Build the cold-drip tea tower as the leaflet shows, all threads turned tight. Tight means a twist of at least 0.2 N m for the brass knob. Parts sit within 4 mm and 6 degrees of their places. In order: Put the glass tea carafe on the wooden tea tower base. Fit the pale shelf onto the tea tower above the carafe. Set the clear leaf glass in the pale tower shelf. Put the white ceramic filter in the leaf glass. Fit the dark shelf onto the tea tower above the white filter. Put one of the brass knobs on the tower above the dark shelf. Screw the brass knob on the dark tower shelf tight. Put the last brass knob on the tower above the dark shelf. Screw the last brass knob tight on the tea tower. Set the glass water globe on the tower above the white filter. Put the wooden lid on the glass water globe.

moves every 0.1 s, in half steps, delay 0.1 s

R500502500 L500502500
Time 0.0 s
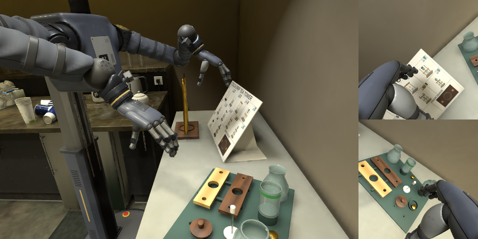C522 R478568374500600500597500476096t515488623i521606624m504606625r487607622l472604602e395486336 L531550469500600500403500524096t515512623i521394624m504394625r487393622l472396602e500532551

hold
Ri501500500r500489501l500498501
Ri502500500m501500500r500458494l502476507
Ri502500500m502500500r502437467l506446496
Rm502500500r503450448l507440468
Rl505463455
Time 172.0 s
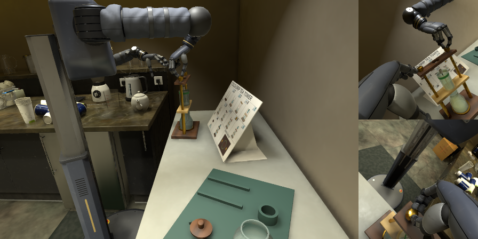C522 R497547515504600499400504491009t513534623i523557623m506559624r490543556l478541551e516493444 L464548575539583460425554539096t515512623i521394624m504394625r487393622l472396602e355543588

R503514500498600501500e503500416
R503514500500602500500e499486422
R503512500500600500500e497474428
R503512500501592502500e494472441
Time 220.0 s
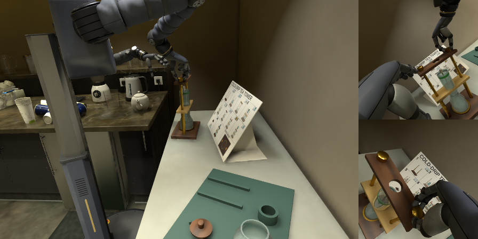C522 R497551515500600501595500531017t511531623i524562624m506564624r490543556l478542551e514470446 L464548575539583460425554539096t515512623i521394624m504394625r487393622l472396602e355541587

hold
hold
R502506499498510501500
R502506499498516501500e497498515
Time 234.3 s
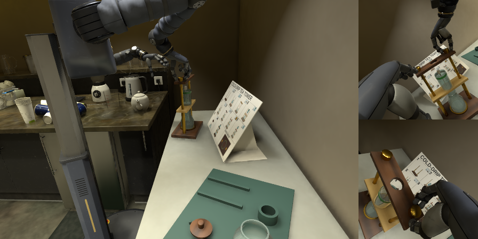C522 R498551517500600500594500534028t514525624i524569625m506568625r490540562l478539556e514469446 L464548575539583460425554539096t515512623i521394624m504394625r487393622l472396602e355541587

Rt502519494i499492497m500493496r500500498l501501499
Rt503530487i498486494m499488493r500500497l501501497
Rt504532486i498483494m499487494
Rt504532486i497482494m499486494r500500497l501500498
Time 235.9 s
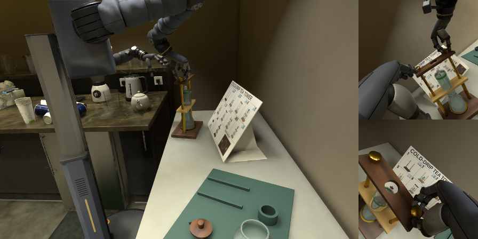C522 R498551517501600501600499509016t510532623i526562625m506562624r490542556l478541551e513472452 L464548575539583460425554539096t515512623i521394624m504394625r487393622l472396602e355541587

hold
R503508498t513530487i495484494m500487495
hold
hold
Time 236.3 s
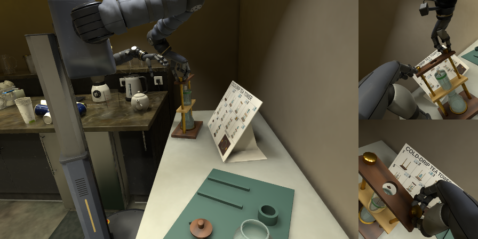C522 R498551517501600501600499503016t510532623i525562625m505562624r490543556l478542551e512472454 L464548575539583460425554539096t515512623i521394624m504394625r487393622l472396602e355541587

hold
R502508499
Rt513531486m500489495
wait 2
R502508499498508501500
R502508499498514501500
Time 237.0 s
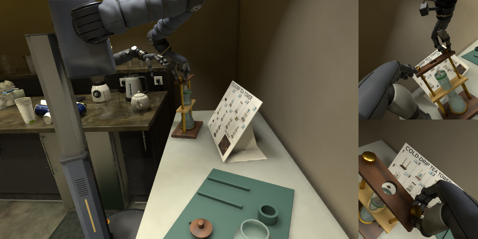C522 R498551516501600501600499503016t512531623i523563625m506561624r490543556l478542551e513472454 L464548575539583460425554539096t515512623i521394624m504394625r487393622l472396602e355541587

R503508500500516503500
R503508500501514502500
R503508500500510500500
hold
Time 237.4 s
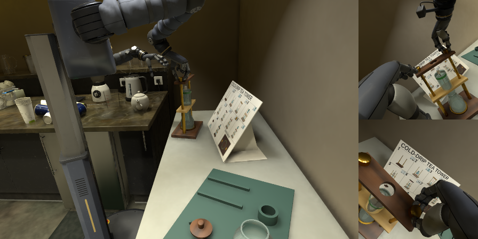C522 R498551516500600501600500493015t512532623i523563625m506561624r490543556l478542551e512473455 L464548575539583460425554539096t515512623i521394624m504394625r487393622l472396602e355541587

Rt514530487i497482493
hold
hold
R503506500500472500500
R503506500500446500500t512523491i499486495m500492497e508482458
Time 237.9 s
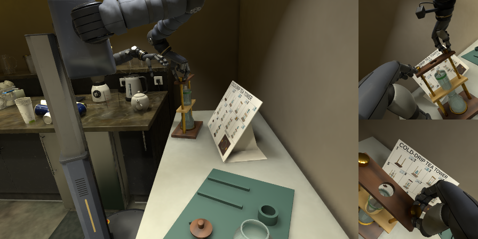C522 R498551516500600500600500492015t512532623i523563625m506561624r490543556l478542551e512473456 L464548575539583460425554539096t515512623i521394624m504394625r487393622l472396602e355541587

R501504502500458500500t503508498i500495499m500497499
Rt497500500i500500499m500502500
Rt496498500i499501500m500503501
R501506504t497497499i499502499m500504500
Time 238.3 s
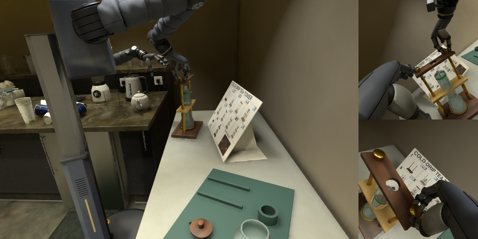C522 R498551516501600501598499519018t515530624i523566625m506561624r490543556l478542551e513471450 L464548574539583460425554539096t515512623i521394624m504394625r487393622l472396602e355541587

Rt499497499i500503500m500505500
Rt501495500i501504500m500507500r500498504l501498502
Rt502496501i501502501l500499503
Rt502498501m501503501r500498507l501498506
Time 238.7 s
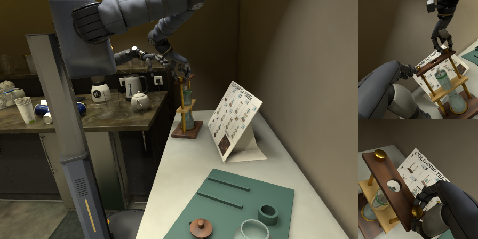C522 R498552517500600500598500519027t512526623i523569625m506567624r490542557l478541552e513471450 L464548575539583460425554539096t515512623i521394624m504394625r487393622l472396602e355541587

R500496503
R500492503500498500500t501504501i500496500m500497501r500500506l501499505
R500494503t501511500i500489499m500489500
Rt501508499i500495499m500496499r500500501l500500501
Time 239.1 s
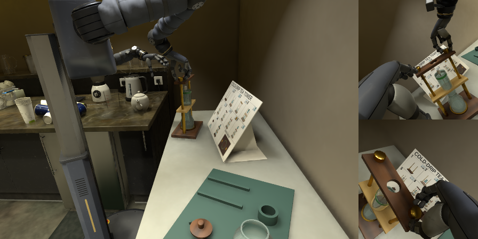C522 R498550517500600500598500520029t514524624i523569626m506569625r490540564l479539558e513470450 L464548575539583460425554539096t515512623i521394624m504394625r487393622l472396602e355541587

Rt502518494i499491497m500492496r500500497l500501498
Rt504530488i498486495m499489494l500500497
Rt504531486i498484494m499487494r500500497l501500497
Rt504531487i497483494m499487495r500500497l501501498
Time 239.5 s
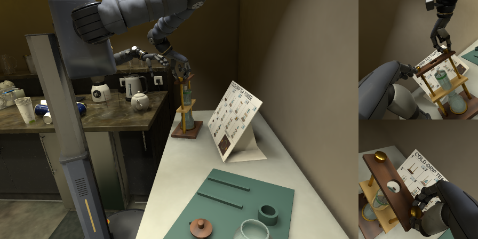C522 R498550517500600500598500520019t515530624i524564625m506564624r490541563l479540557e513470450 L464548575539583460425554539096t515512623i521394624m504394625r487393622l472396602e355541587

R503506500m500486494l501501498
R504512499500502500500r500500497l500500498
R503512498500510503500m500487495l500500498
R502510499500518503500m500488495r500501497l500500498
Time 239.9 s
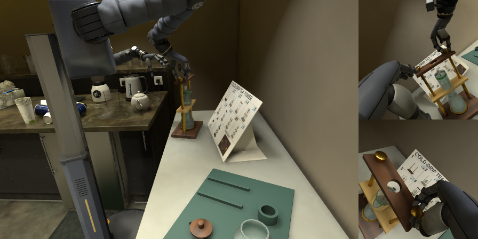C522 R498551517501600501598499519017t515530624i524563625m506562624r491541560l479540555e513471450 L464548575539583460425554539096t515512623i521394624m504394625r487393622l472396602e355541587

R502510499498522501500
R502510499498524501500t505531487r499501498l500501498
R500510497498522501500
R500510497498520501500e495504519
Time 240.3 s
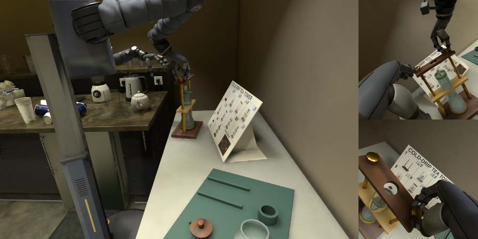C522 R498551517500600500600500505017t512530624i524562625m506563624r490541557l479540552e513472453 L464548575539583460425554539096t515512623i521394624m504394625r487393622l472396602e355541587

R502510496500518503500t508531487r500501499l500501499
R502510496500514503500
R502510496498510501500
Rt511531487r500501500
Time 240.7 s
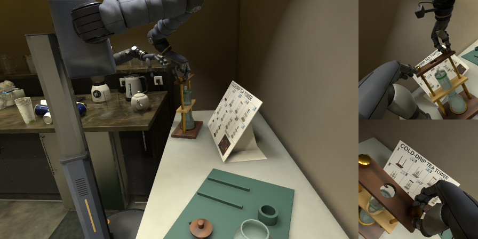C522 R498551517500600501600500492017t510531623i524562625m507563624r490542556l478542551e512473456 L464548575539583460425554539096t515512623i521394624m504394625r487393622l472396602e355541587

hold
hold
hold
R502510496500506500500t512531487
R502510496500510500500
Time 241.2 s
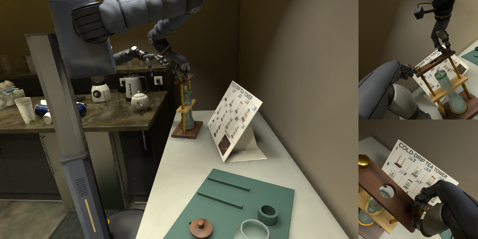C522 R498551517500600500600500490017t510531623i524562624m507563624r490543556l478542551e512473456 L464548575539583460425554539096t515512623i521394624m504394625r487393622l472396602e355541587

R502508496498512501500t513532487
R502508496500512503500
hold
R502510496500504500500t514532486
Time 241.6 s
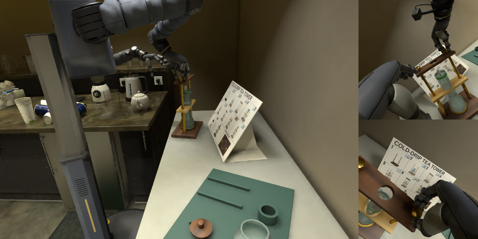C522 R498551517500600501599500483016t510531623i524562624m507563624r490543556l478542551e512474458 L464548575539583460425554539096t515512623i521394624m504394625r487393622l472396602e355541587

hold
R500508497498504501500
Rt515532486i497484494
hold
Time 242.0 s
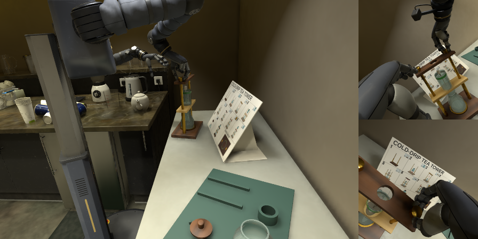C522 R498551517500600501598500482016t510531623i524562625m507563624r490543556l478542551e512474458 L464548575539583460425554539096t515512623i521394624m504394625r487393622l472396602e355541587

hold
R502508496500506500500t516532486m498486494
R503508498500510500500
R502508499498510501500
R502508499498510501500t517532485m500488495
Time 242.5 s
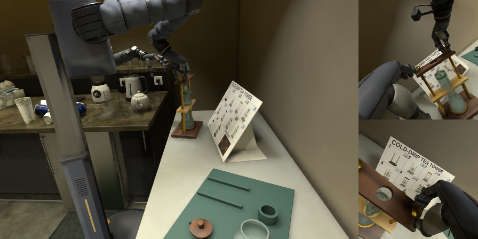C522 R498551517500600501598500479016t511531623i524562625m505563624r490543556l478542551e512475458 L464548575539583460425554539096t515512623i521394624m504394625r487393622l472396602e355541587

hold
hold
hold
hold
